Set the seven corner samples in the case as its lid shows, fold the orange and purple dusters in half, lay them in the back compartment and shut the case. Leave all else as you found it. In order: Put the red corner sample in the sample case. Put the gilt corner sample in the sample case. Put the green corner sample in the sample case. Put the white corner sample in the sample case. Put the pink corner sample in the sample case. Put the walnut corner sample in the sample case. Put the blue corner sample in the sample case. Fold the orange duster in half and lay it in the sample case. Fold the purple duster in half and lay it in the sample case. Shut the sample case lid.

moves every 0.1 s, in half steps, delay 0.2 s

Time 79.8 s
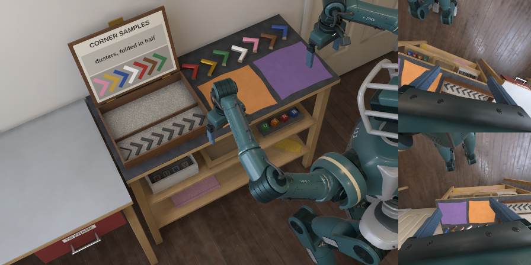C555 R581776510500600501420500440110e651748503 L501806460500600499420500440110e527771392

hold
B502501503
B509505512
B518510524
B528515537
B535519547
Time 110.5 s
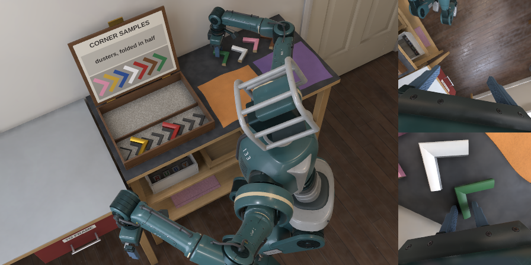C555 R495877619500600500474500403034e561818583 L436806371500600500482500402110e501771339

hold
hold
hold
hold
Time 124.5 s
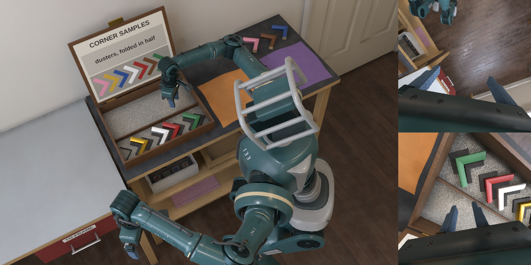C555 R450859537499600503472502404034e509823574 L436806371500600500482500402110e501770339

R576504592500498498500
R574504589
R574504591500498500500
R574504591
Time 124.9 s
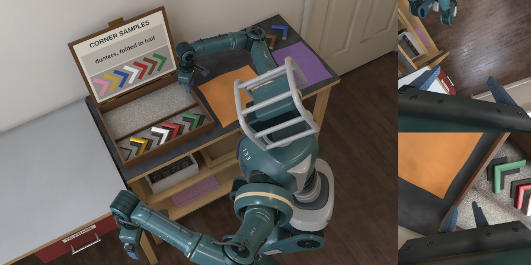C555 R466860556499600502473502404034e531823583 L436806371500600500482500402110e501770339

R574504589500498500500
R574504589
R574504591500498500500
R576504592
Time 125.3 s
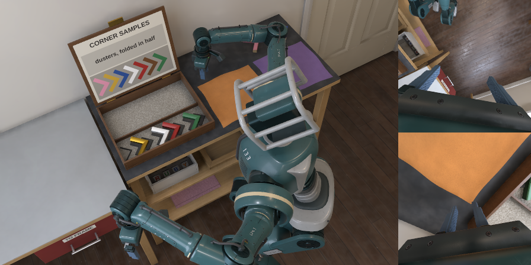C555 R480861572499600502475502403034e553819584 L436806371500600500482500402110e501770339

R574504589500498500500e563490484
R576504592e557496482
R574504591500498500500
R574506591
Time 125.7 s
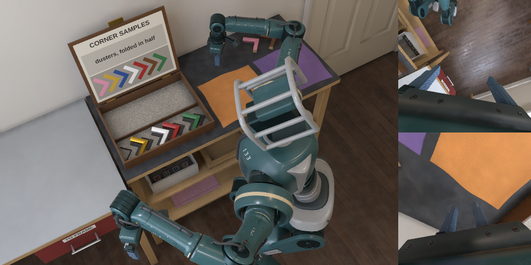C555 R495862591499600501476501403034e569816581 L436806371500600500482500402110e501770339

R576504590
R576504590502498498500
R574504589
R574506591
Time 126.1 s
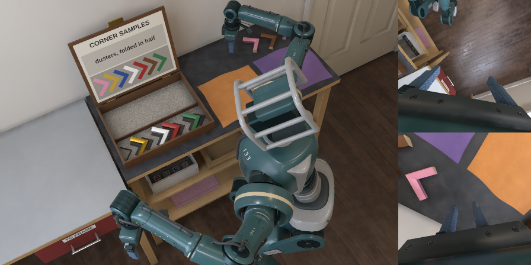C555 R511863610499600500477500403034e578814577 L436806371500600500482500402110e501771339

R572504587500498500500
R561504573
R546504553
R522502528
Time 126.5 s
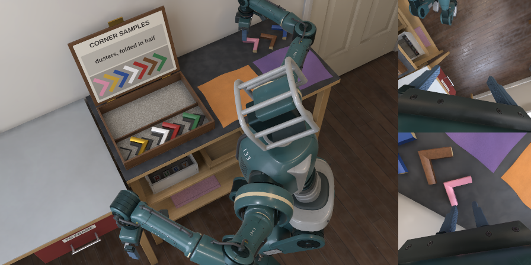C555 R528864631500600499478499402034e579813577 L436806371500600500482500402110e501771339

R507500511
hold
hold
R498518500
R500538500
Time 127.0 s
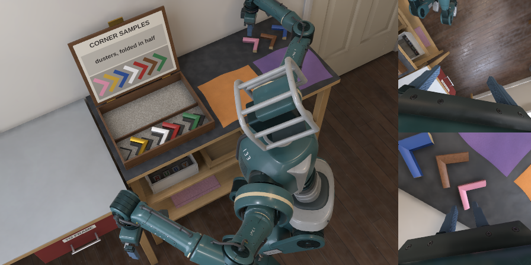C555 R532864636500600500479500402034e578814577 L436806371500600500482500402110e501771339

R500548500
R500548500e500510502
R498540500
R498530502
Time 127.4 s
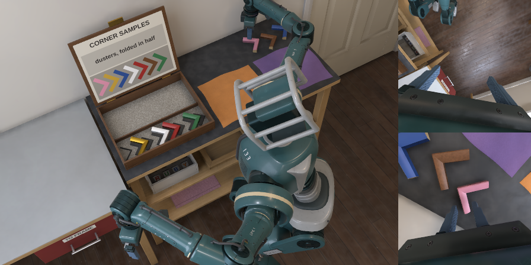C555 R532869636500600500479500402034e578814577 L436806371500600500482500402110e501771339

R500518500
hold
hold
R502498500502500500475
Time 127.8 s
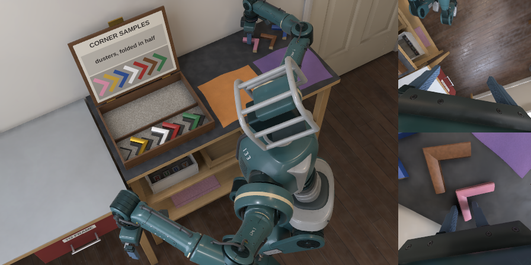C555 R532877636500600500479499402034e578815578 L436806371500600499482500402110e501770339

hold
R500500500
hold
hold
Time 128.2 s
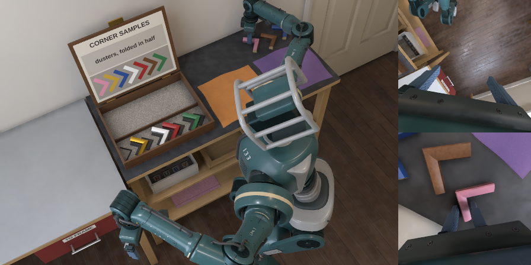C555 R532877636500600500479500402024e578815577 L436806371500600500482500402110e501770339

hold
R500496500
R500472500
R496444498
R483420483498500500500
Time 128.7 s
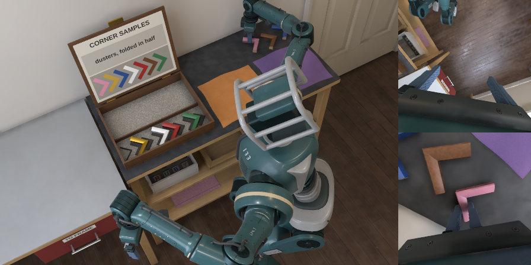C555 R532877636500600500479500402017e578815577 L436806371500600500482500402110e501770339

R467416464
R446440442
R431470425
R422492418498502500500
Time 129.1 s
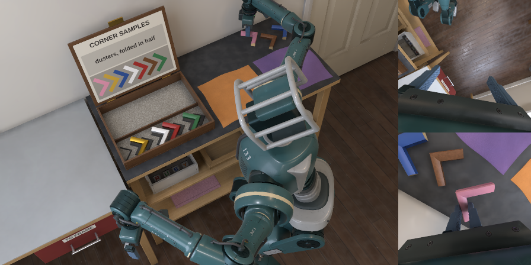C555 R530864634500600500479500402017e579814577 L436806371500600499482500402110e501770339

R420500414
R418504414
R418504414
R420502414498502500500
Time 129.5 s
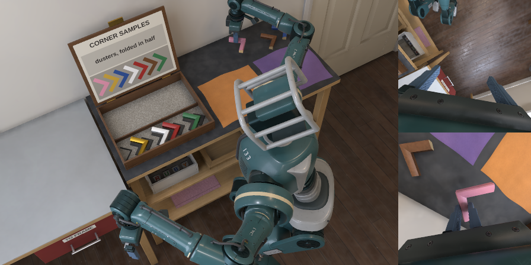C555 R514858617500600501478501403017e577814578 L436806371500600499482500402110e501770339

R420502414
R420502414498502500500
R420504414
R422502416
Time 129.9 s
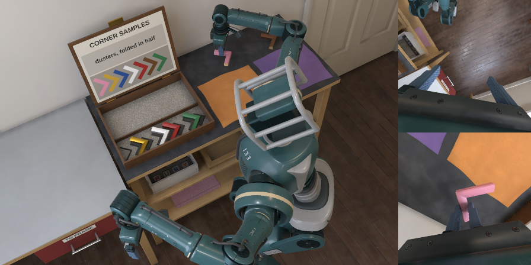C555 R497859599500600501477501403017e569815581 L436806371500600499482500402110e501770339

R420502416498502500500
R422502416
R420502414e410516504
R422502414e406512495
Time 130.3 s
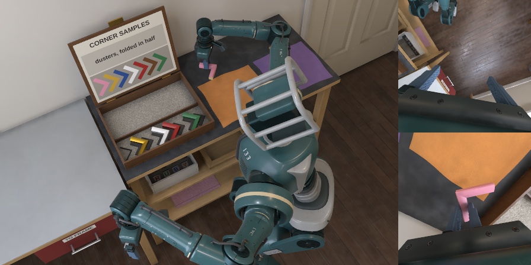C555 R482859583500600500476500403017e554819584 L436806371500600499482500402110e501770339

R422502416500502500500e403510489
R422504416e405510483
R422504416
R420502414
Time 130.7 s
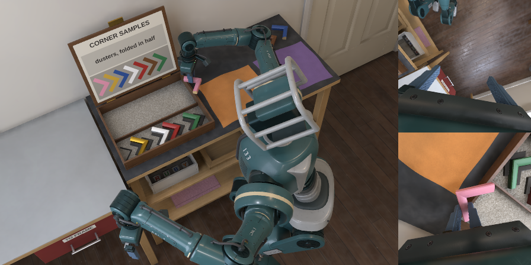C555 R466860565500600500475500403017e534822583 L436806371500600499482500402110e501770339

R422502414500502500500
R422502414
R422502414
R422502416500502502500
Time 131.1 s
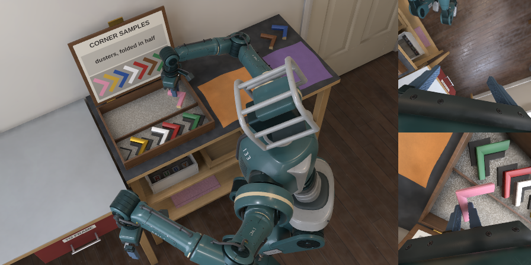C555 R447861546501600500474501404017e513824576 L436806371500600499482500402110e501770339

R422504416e419494434
R420504416e421490426
R420502416500502502500e427488421
R422502416
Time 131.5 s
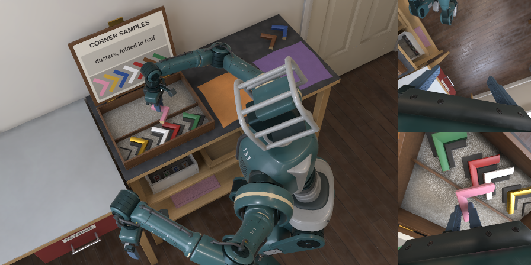C555 R431861528501600500472501404017e494824563 L436806371500600499482499402110e501770339

R422502416
R422502416500502500500
R423502420
R435502433
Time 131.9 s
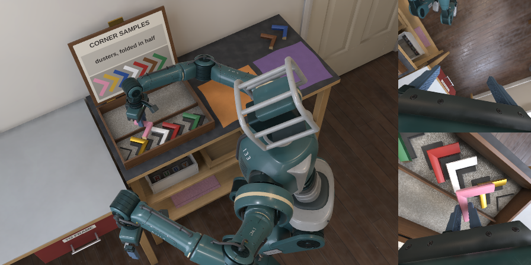C555 R417861512500600500471500404017e479822545 L436806371500600499482499402110e501770339

R451502452
R472500474
hold
hold
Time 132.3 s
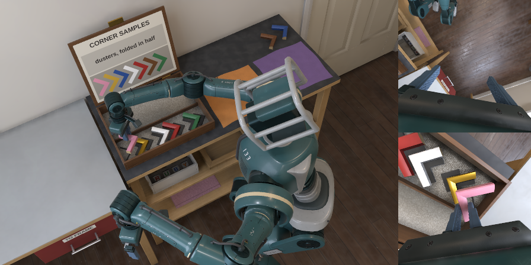C555 R401862496501600500470501405017e471818521 L436806371500600499482499402110e501770339

hold
hold
hold
R500524500502500502500
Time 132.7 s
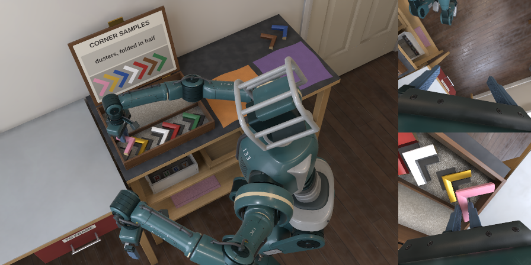C555 R400862495500600500470500404017e470817518 L436806371500600499482500402110e501770339

R502548498504500504500
R502558498504500502500
R500550500
R500536500
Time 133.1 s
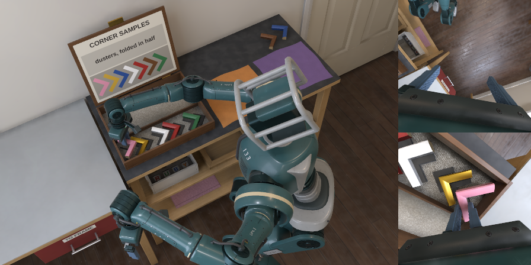C555 R400868494498600502471501404017e470821520 L436806371500600500482500402110e501770339

R500526500500500500510
R500510500500500500507
hold
R500506500
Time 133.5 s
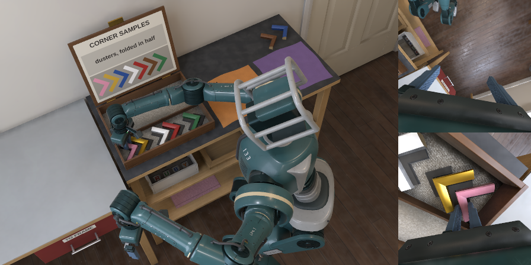C555 R400875495499600502470502404017e471825520 L436806371500600500482500402110e501770339

hold
hold
R500496500
R500474500
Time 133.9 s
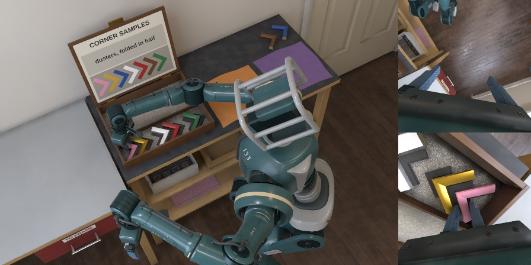C555 R400875495499600502470502404024e471825520 L436806371500600500482500402110e501770339

R504446502500500502510e499468512
R519424517e507462539 Le500494498
R537422537e515468565 Le500498500
R558446558500502498500e527490592
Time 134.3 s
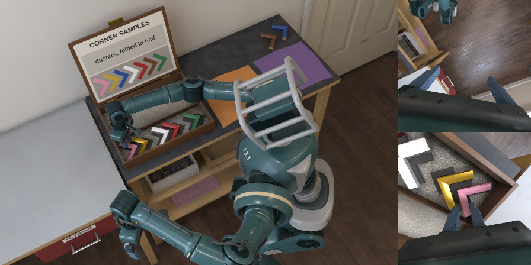C555 R400870495498600502471502404025e471822521 L436806371500600500482500402110e501770339

R571474569e542506609
R581494578e556516612
R582500580e563518605
R581504578498500498500e566514593
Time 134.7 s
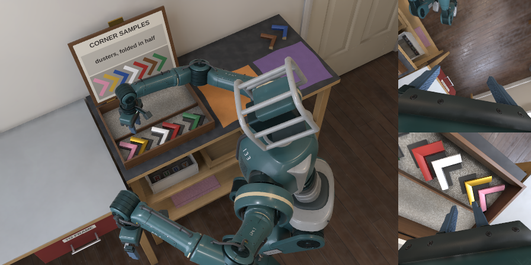C555 R411859505498600503470502405034e476819539 L436806371500600500482500402110e501770339

R579504578
R581504578
R582504580500502498500
R583506578
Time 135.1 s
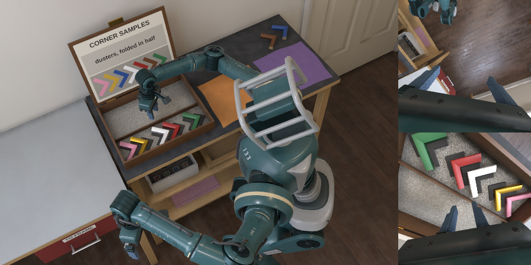C555 R430859523498600502470502405034e490822559 L436806371500600500482500402110e501770339

R581504578
R580504580
R581504578498500498500
R581504578
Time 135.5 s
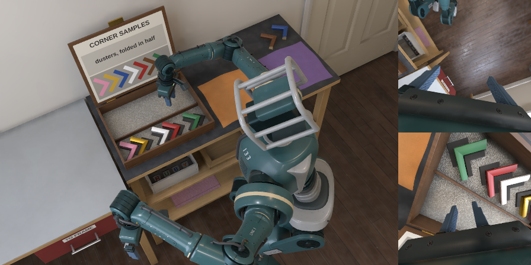C555 R447860540498600502469502405034e508824574 L436806371500600500482500402110e501770339

R581504578
R581504578500502500500
R579504578
R579502578
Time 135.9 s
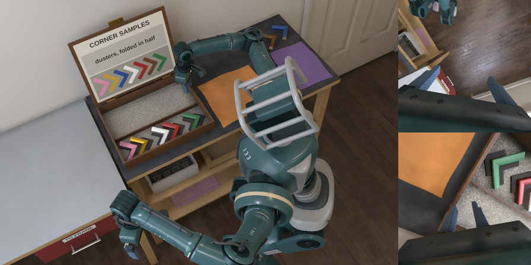C555 R464861556499600502469501405034e529823582 L436806371500600500482500402110e501770339

R580502580
R582502580
R581504578500502500500
R581504578e587484484
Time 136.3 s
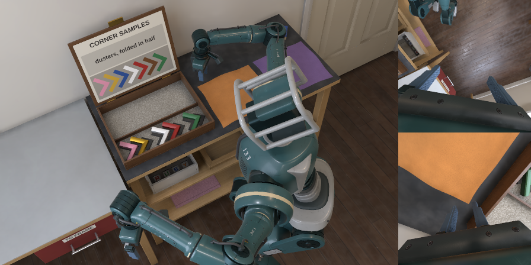C555 R478861570499600501468501405034e551820584 L436806371500600500482500402110e501770339

R580504580
R579502578
R581504578
R581504578
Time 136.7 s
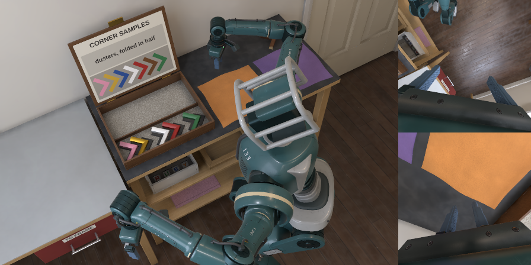C555 R497862589499600501468500405034e570816581 L436806371500600500482500402110e501770339

R579502578
R581502578502502498500e537496481
R583504578
R581504578
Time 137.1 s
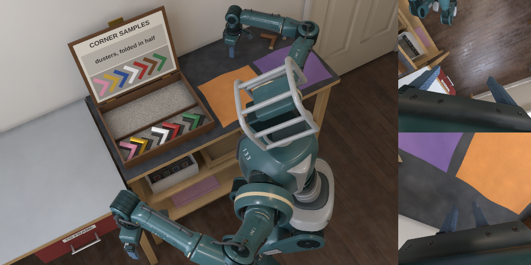C555 R514863605499600500468500405034e582812576 L436806371500600500482500402110e501770339

R581504578
R581504578
R581504576
R579502576
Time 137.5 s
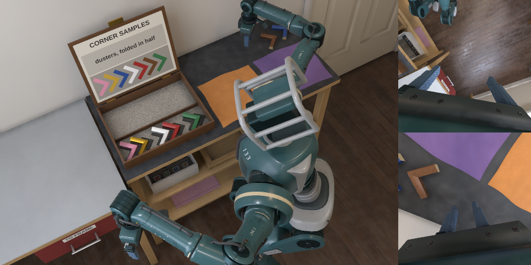C555 R531864621500600500467500406034e587812572 L436806371500600500482500402110e501770339

R577502576500502498500
R564504563
R547504545
R524502524502500500500
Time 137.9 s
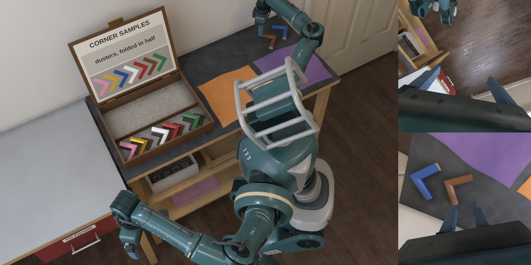C555 R547864637500600499466499406034e586812573 L436806371500600500482500402110e501770339

R507500509
hold
hold
R500500500
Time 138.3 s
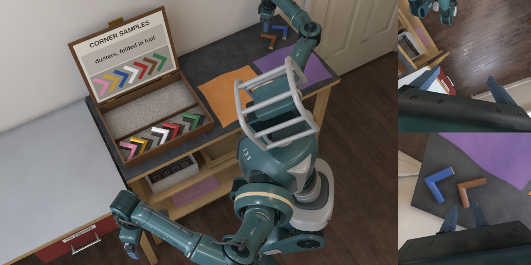C555 R551865641500600500466499406034e584812574 L436806371500600500482500402110e501770339

R500504500
R500518500
R498536500
R496546500500498500500
R496548500
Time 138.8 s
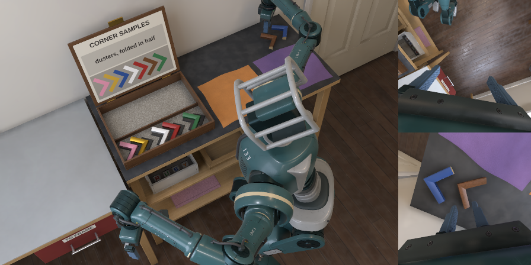C555 R552866641500600500466500406034e584812574 L436806371500600500482500402110e501770339

R498540500
R500530500
R500518500
hold
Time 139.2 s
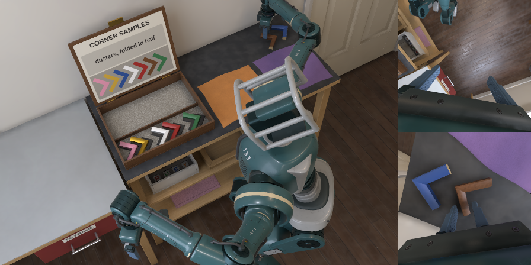C555 R551875641500600500467500406034e584814575 L436806371500600500482500402110e501770339

hold
R500498500500500500475
hold
hold
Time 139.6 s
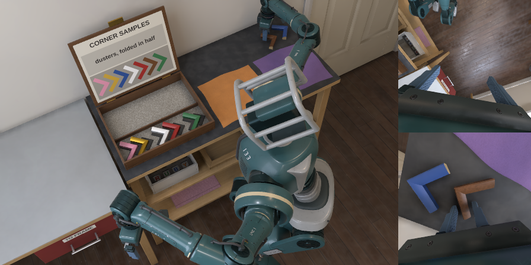C555 R551878641500600500467500406034e584814575 L436806371500600500482500402110e501770339

hold
R500496500
R500472500
R498444496e506498496
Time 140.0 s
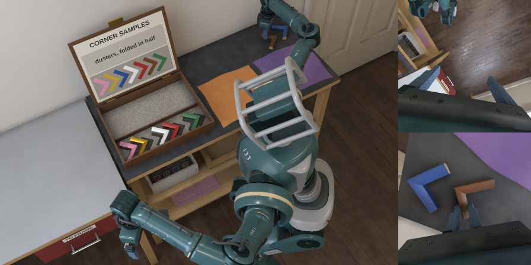C555 R551877641500600500467499406017e584814575 L436806371500600500482500402110e501770339

R485420483
R470414466
R452436442
R435466423498498500500
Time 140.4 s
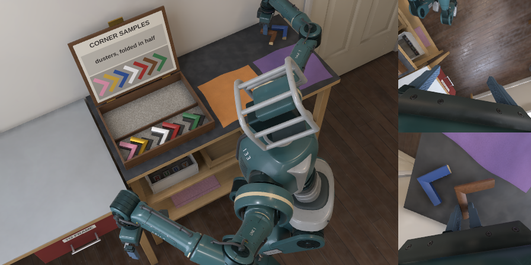C555 R551870641500600500467500406017e585813574 L436806371500600499482500402110e501770339

R426488414
R422498412
R422500410
R422502410
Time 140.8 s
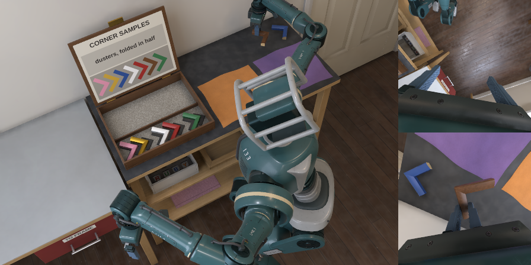C555 R538858626500600501468501405017e589811571 L436806371500600499482500402110e501770339

R422502410e485508511
R422502408498498500500e477514516
R422500408
R424500410
